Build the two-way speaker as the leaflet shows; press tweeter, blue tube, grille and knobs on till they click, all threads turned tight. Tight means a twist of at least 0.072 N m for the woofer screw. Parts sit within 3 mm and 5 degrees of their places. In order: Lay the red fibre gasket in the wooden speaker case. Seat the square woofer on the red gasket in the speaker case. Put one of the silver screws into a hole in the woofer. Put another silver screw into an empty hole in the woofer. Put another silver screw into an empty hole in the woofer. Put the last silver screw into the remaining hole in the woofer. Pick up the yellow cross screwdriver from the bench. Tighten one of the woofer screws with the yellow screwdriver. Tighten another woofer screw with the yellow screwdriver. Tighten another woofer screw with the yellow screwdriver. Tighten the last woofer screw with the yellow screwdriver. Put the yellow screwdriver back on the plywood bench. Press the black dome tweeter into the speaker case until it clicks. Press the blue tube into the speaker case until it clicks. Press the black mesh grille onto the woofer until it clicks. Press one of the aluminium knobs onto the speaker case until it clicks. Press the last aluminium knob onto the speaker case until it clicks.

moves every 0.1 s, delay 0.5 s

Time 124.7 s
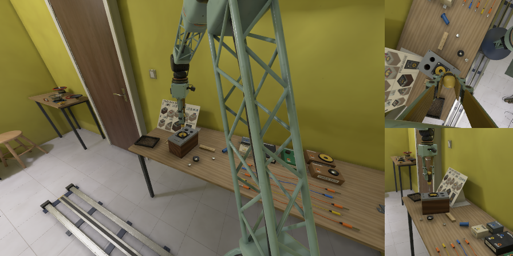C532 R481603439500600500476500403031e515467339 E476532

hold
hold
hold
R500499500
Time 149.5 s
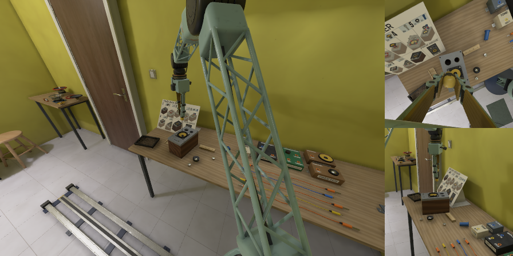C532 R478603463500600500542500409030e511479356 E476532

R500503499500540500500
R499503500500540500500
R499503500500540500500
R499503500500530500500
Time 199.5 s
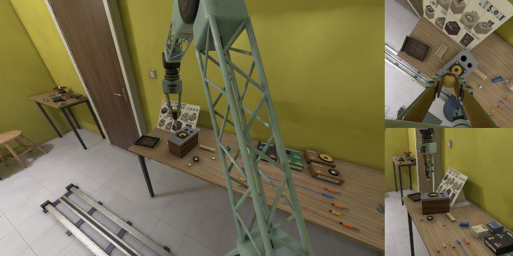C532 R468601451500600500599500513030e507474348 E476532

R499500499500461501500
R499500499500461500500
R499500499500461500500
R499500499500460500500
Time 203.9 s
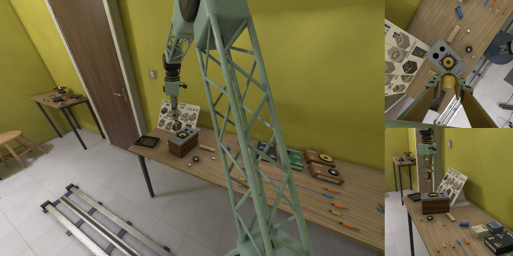C532 R469603449500600500491500400030e507474347 E476532

R499503500499515500500
hold
R500503500
hold
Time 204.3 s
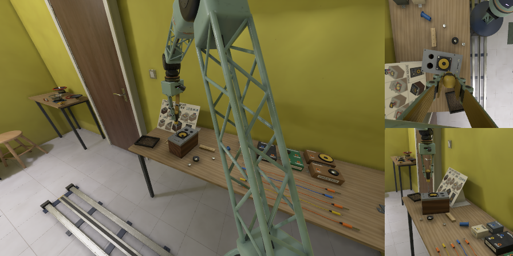C532 R468603449500600500436500424030e507473347 E476532

R500501500
R501497500
R501495500
R500496500
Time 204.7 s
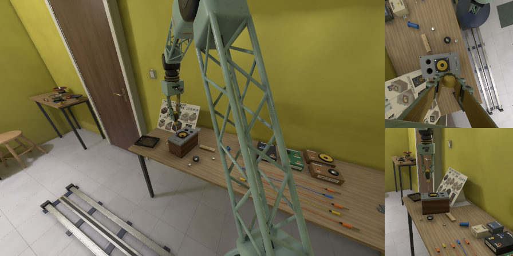C532 R468603449500600500421500438030e507474347 E476532

R500499500500491500500
R501500501500475500500
R501500501500464500500
R501500501500461500500
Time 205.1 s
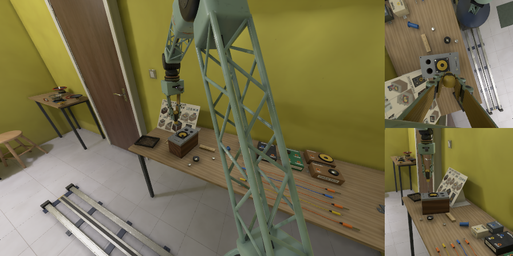C532 R468602449500600500421500438030e507473347 E476532

R501500501500461500500
R501499502500461500500
R500500502500461500500
R500500501500462500500
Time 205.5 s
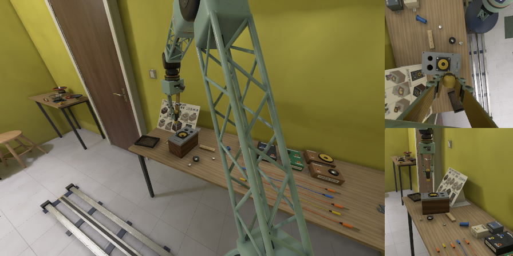C532 R468602449500600500440500420030e508473347 E476532

R500500501500461500500
R500499501500461500500
R499500501500461501500
R499500501500461501500
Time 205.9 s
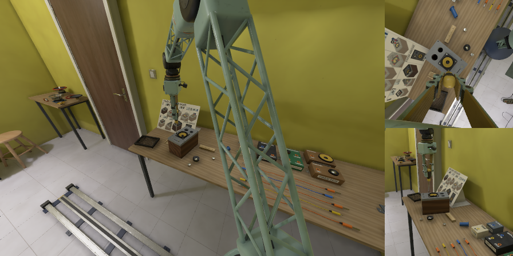C532 R469601450500600500496500400030e508474347 E476532

R499500501500461500500
R499500501500461500500
R499500501500461500500
R499499501500461500500
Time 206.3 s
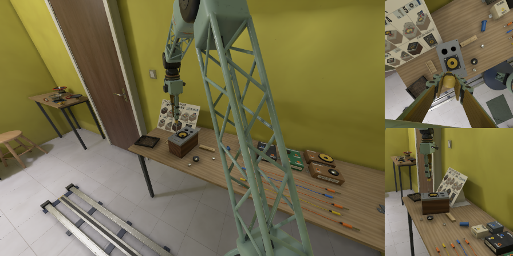C532 R469601450500600500554500416030e508474348 E476532

R499499500501461500500
R499500500501461500500
R498500500500460500500
R498500500500460500500
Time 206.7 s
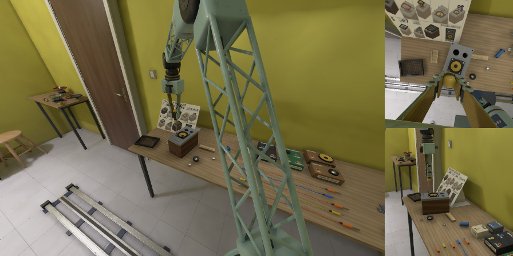C532 R468602451500600499593500462030e507474348 E476532

R499500499500461500500
R499499499500462500500
R499500499500461500500
R499500499500461500500
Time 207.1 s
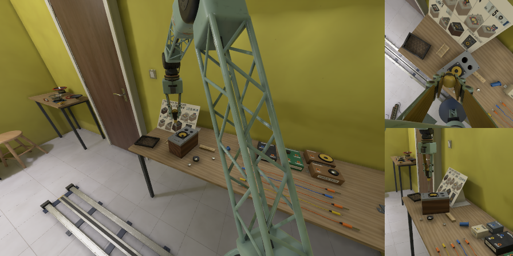C532 R468602451500600500598500522030e507474348 E476532

R499500499500461500500
R499499499500461500500
R500500499500461500500
R500500498500461500500
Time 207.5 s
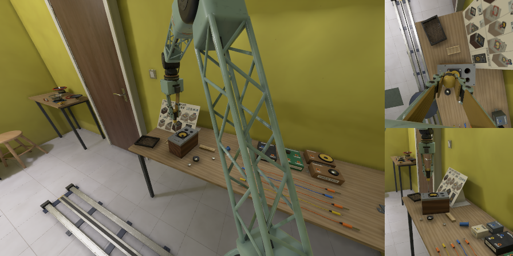C532 R467602450500600500567500574030e507474348 E476532

R500500499500461500500
R500499499500460500500
R500500499500461500500
R500500498500467500500
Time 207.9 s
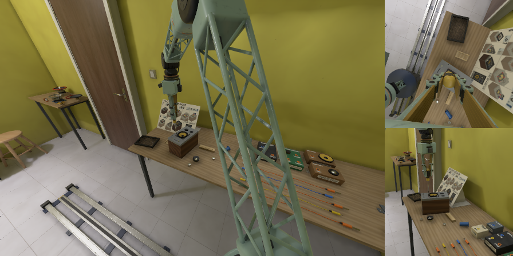C532 R467602450500600500513500599030e507474348 E476532

R500501499500483500500
R500502500500496500500
R500505500
R500506500500506500500
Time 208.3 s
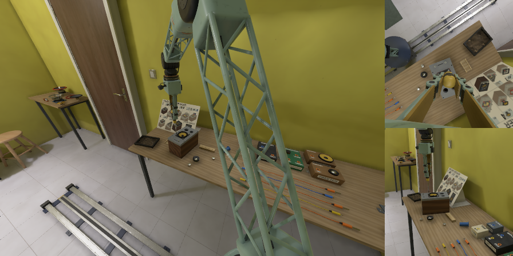C532 R467602450500600500453500588030e507474347 E476532

R500503500500521500500
R500503501499535500500
R500503502499539500500
R500503502499540500500
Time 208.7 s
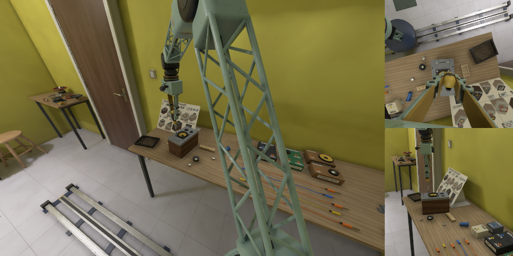C532 R467602449500600500434500575030e507474347 E476532

R500503501500540500500
R500503500500540500500
R500503501500540500500
R501503501499540500500
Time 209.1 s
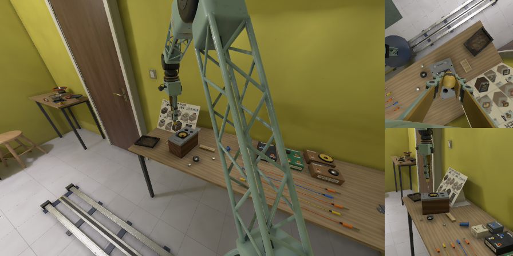C532 R467603450500600500466500594030e507474347 E476532

R501503501499540500500
R501503500500541500500
R501503500500540500500
R501503500500540500500
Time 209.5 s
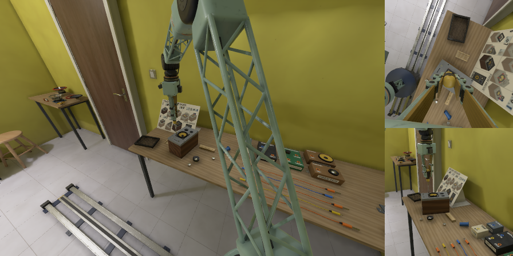C532 R467603450500600500526500597030e506474348 E476532

R502503500500540501500
R502503500500540501500
R501503500499540500500
R501503500499540500500
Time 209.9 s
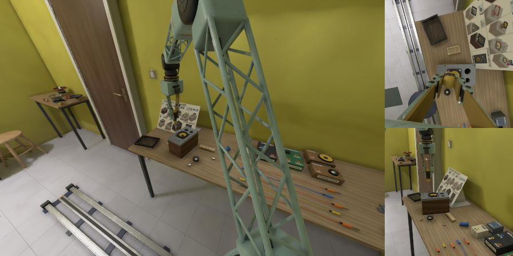C532 R467603451500600500577500564030e506475348 E476532

R501503499500540500500
R502503499500540501500
R501503499500540501500
R501503500499540500500
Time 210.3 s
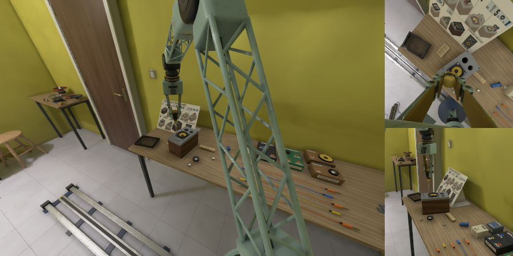C532 R468603451500600500600500508030e507474348 E476532

R500503499500540500500
R501503499500540500500
R501503498500540501500
R501503499500540501500
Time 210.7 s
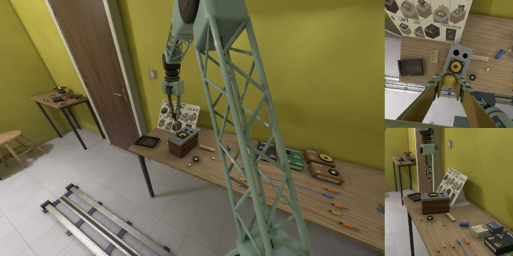C532 R468603451500600500586500450030e507474348 E476532

R500503499500540500500
R499503499500540500500
R500503499500540500500
R500503499500540501500
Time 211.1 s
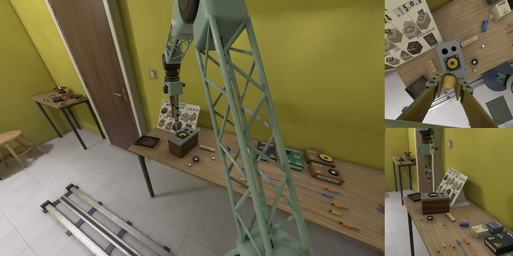C532 R469603450500600500542500409030e507474348 E476532

R500503499500540501500
R499503500499540500500
R499503500499536500500
R499503500500522500500
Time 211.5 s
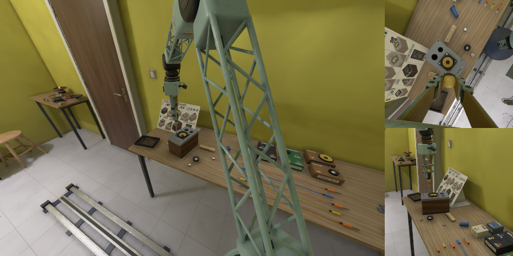C532 R468603449500600500482500402030e507474347 E476532

hold
R500503500
hold
R500502500
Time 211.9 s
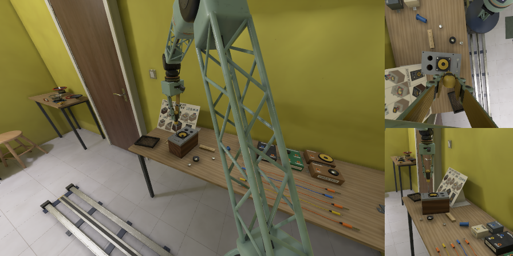C532 R468603449500600499430500429030e507474347 E476532

R500499500
R500495500
hold
R501498500500497500500
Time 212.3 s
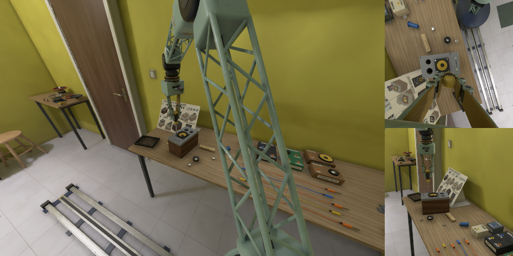C532 R468603449500600500421500438030e507474347 E476532

R501500501500482500500
R501499501500467500500
R501499501500461500500
R501500501500461500500
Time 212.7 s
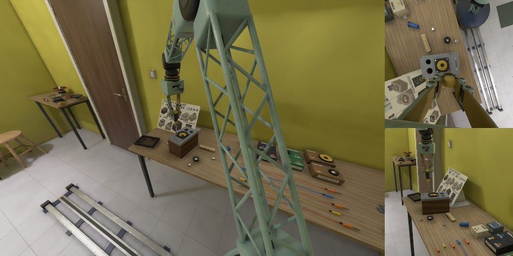C532 R468602449500600500421500438030e507473347 E476532

R500500501500462500500
R500500502500461500500
R500500502500461500500
R500500501500461500500
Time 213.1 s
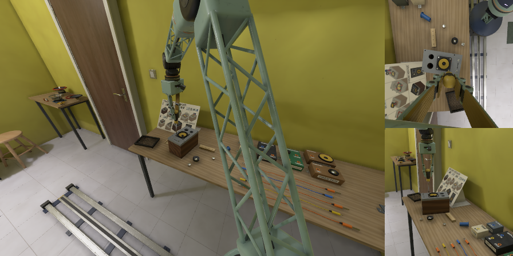C532 R469602449500600500447500415030e508473347 E476532

R500500501500461500500
R500500501500461500500
R500500502500461500500
R499500501500461500500
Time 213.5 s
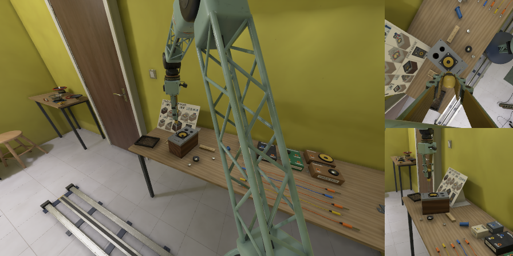C532 R469602450500600500505500400030e508474347 E476532

R499500501500461500500
R499500501500461500500
R499499501500461500500
R498499500500461500500
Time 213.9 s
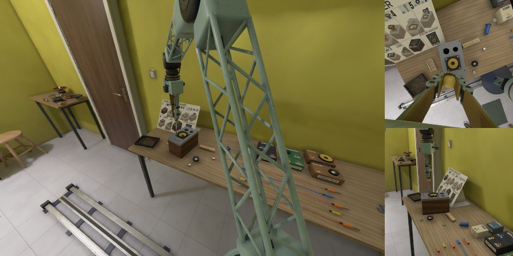C532 R469602450500600500555500417030e508474348 E476532

R498499500500461500500
R498500500500461500500
R499500500500461501500
R499500500500460501500
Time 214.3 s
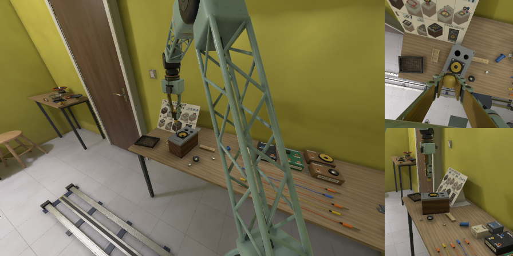C532 R468602451500600499596500471030e507474348 E476532

R499499499500461500500
R499500499500461500500
R499500499500461500500
R499500499500461500500
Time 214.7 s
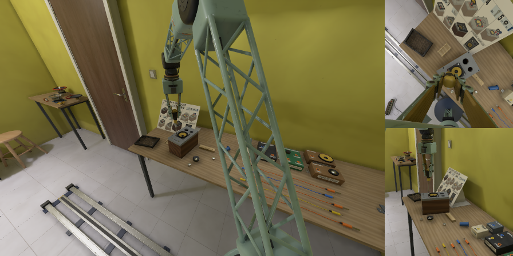C532 R467602451500600499595500531030e507475348 E476532

R499499499500461500500
R499499499501461500500
R500500498500461501500
R500500498500461500500
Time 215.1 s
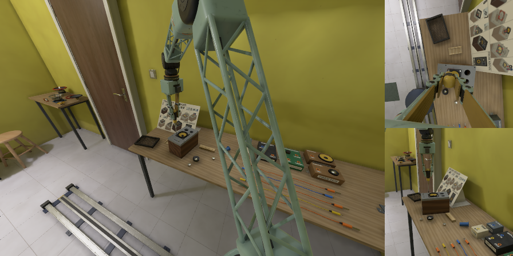C532 R467602450500600499560500580030e507475348 E476532

R500500499500461500500
R500500498500461500500
R501500499500463500500
R500501499500476500500
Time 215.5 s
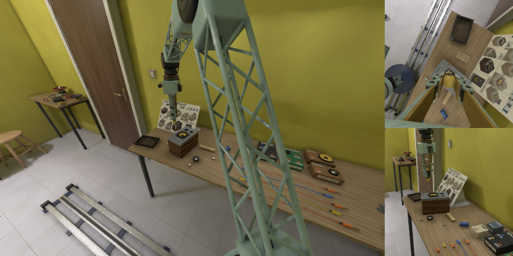C532 R467602450500600500503500600030e507474348 E476532

R500502500
R500504500500499500500
R500505500500501500500
R500504500500515500500
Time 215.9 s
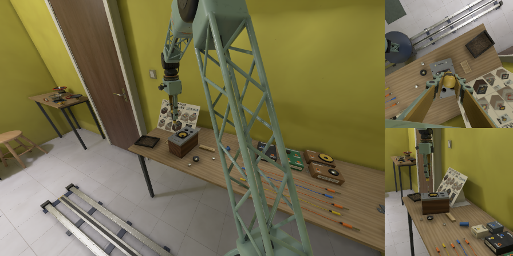C532 R467602449500600500446500584030e507474347 E476532

R500503501500531500500
R500503501499538500500
R500503502499540500500
R500503501500540500500
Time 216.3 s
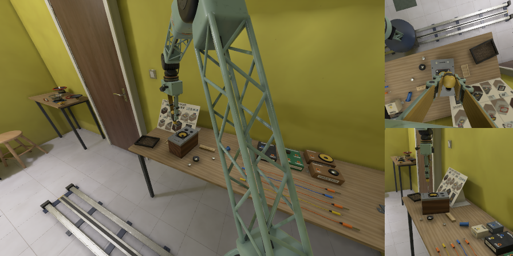C532 R467603449500600500434500575030e507474347 E476532

R500503501500540500500
R500503501500540500500
R500503501499540500500
R501503501500540500500
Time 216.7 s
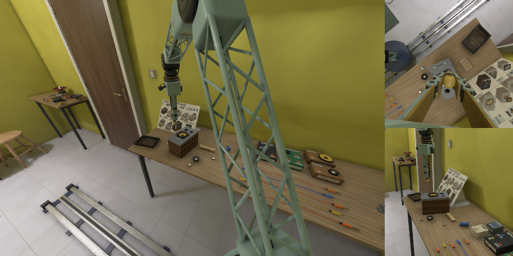C532 R467603450500600500474500597030e507474348 E476532

R501503500500540500500
R501503501500540500500
R501503501500540500500
R502503500500540501500
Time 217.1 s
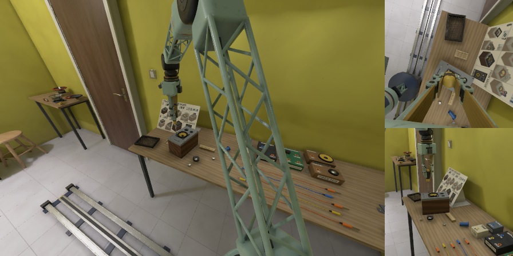C532 R467603450500600500535500594030e506475348 E476532

R502503500500540501500
R501503500500541500500
R501503500500540500500
R501503499500540500500
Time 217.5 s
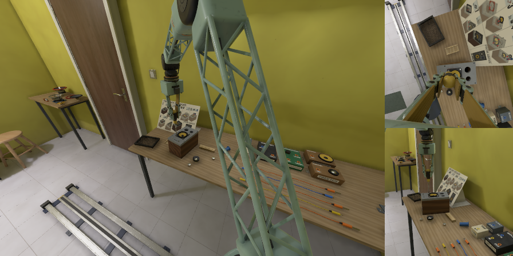C532 R467603451501600500582500557030e506475349 E476532

R502503499500540501500
R501503500500540501500
R501503499500540501500
R501503499500540500500
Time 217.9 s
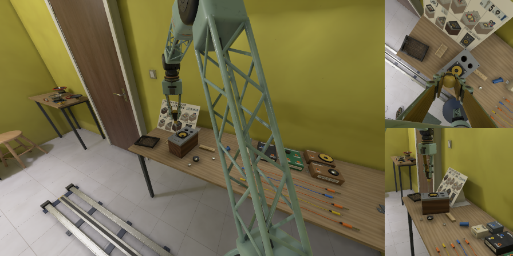C532 R468603451501600500600499499030e507475349 E476532

R501503499500540500500
R501503499500540501500
R501503499500540501500
R500503499500541500500
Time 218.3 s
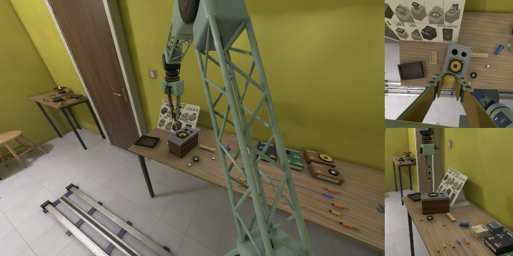C532 R468603451500600500581500442030e507474348 E476532

R499503499499541500500
R500503499499540500500
R500503499500540501500
R499503499500540500500
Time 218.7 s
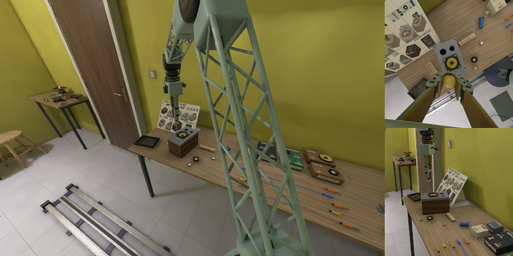C532 R469603450500600500534500406030e507474348 E476532

R499503499500540500500
R499503499500540500500
R500503499500528501500
hold
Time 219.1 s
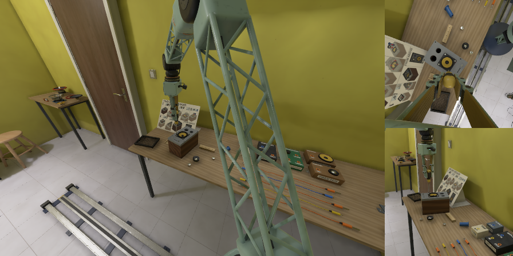C532 R469603449500600500473500404030e507474348 E476532

R500503500500503500500
R500503500500501500500
hold
R500500501
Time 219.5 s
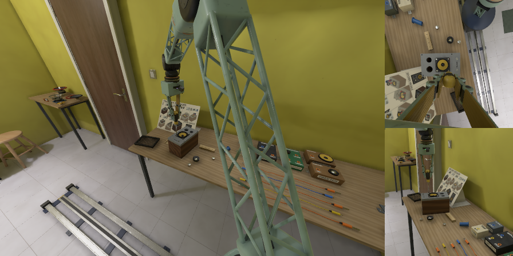C532 R468603449500600500424500435030e507474347 E476532

R500496500
R500495500
hold
R500499501500488500500
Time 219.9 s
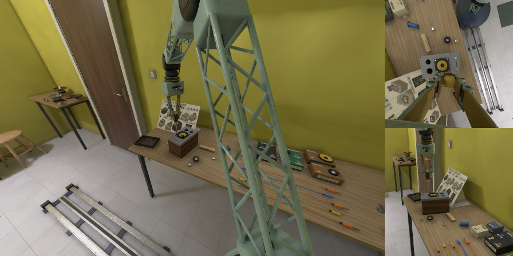C532 R468603449500600500421500438030e507473347 E476532

R501500501500471500500
R502500501500463500500
R501500501500461500500
R500499501500461500500
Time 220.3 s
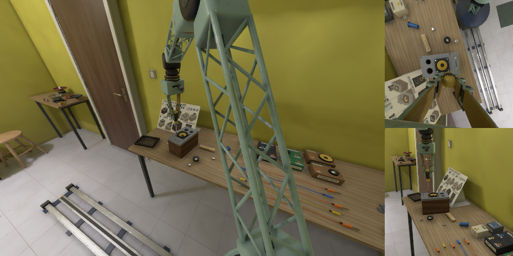C532 R468602449500600500421500438030e508473347 E476532

R500500501500461500500
R501500501500461500500
R501500502500461500500
R500499502500461500500
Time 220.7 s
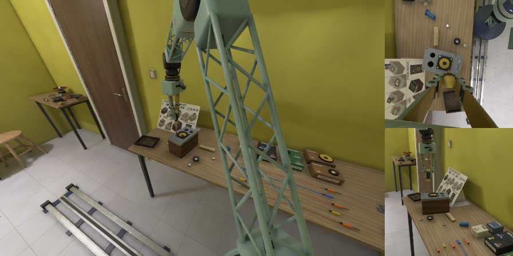C532 R469602449500600500455500411030e508473347 E476532

R499500501500461500500
R499500501500461500500
R499500501500461500500
R499500501500461500500
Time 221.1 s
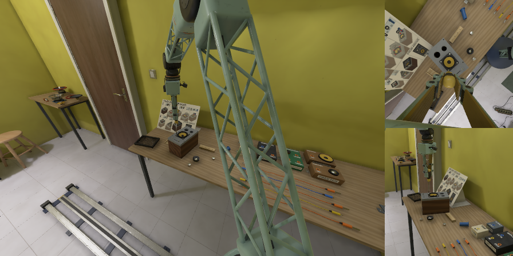C532 R469602450500600500515500401030e508474347 E476532

R499500501500461500500
R499500501500461500500
R499500501500461500500
R499499500501461500500
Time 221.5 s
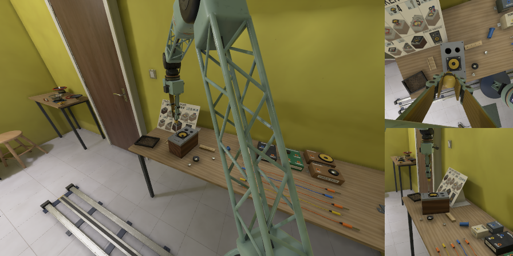C532 R468602450500600500569500427030e508474348 E476532

R498499500500461500500
R498499500500461500500
R499501500500461500500
R499500499500461501500
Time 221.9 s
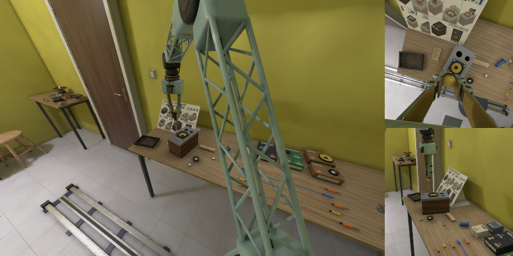C532 R468602451500600499598500480030e507475348 E476532

R499499499500461501500
R499499499500461500500
R499500499500461500500
R499500499500461500500
